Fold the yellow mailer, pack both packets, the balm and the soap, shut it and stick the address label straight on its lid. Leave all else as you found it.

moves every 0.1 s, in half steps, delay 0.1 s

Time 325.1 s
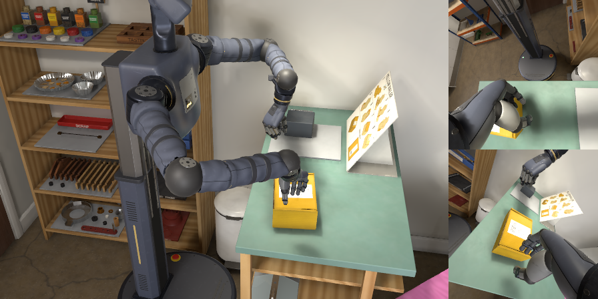C533 R544729548501600500534500594035t515522624i521572625m504572625r487572622l472575609e471665485 L545726639539590517582457537014t515474624i515432625m507457574r490460566l479461560e537674713

hold
hold
hold
hold
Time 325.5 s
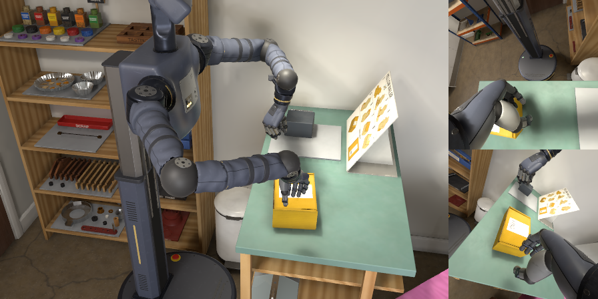C533 R543728546500600500536500593035t515522624i521572625m504572625r487572622l472575609e470664485 L545726639539590517582457537014t515474624i515432625m507457574r490460566l479461560e537674713

hold
hold
hold
hold
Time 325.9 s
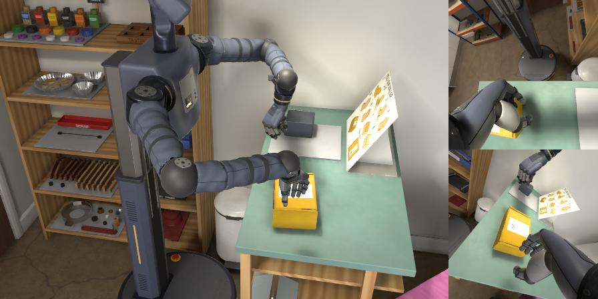C533 R543728546500600500536500593035t515522624i521572625m504572625r487572622l472575609e470664485 L545726638539590517582457537014t515474624i515432625m507457574r490460566l479461560e537674713

hold
hold
hold
hold
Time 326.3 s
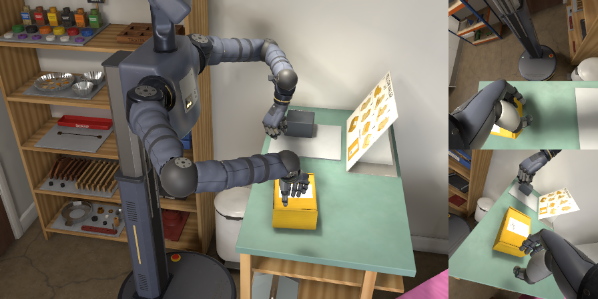C533 R543728546500600500536500593035t515522624i521572625m504572625r487572622l472575609e470664485 L545726638539590517582457537014t515474624i515432625m507457574r490460566l479461560e537674713

hold
hold
hold
hold
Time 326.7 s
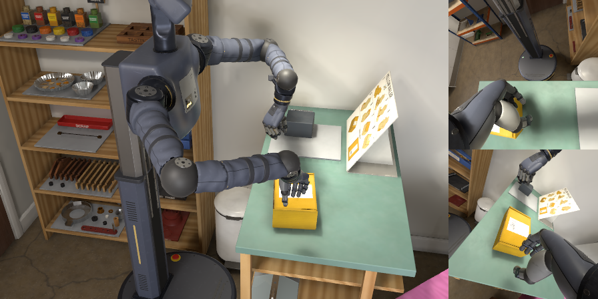C533 R543728546500600500536500593035t515522624i521572625m504572625r487572622l472575609e470664485 L545726639539590517582457537014t515474624i515432625m507457574r490460566l479461560e537674713

done
